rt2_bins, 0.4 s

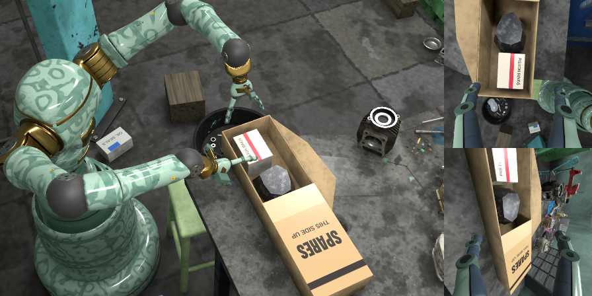R 545 12 185, 54 55 -64, 45 46 77, 83, tips 0 -50 96, 0 49 97. L 497 172 199, 26 -22 -94, -70 -71 -3, 83, tips 0 50 97, 0 -50 97. Camera 716 -621 1181, -19 55 -81, 93 36 2

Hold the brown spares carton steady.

1 128 128 128 128 128 128 0 128 128 128 128 128 128 128 128 128 128 128 128 0 128 128 128 128 128 128
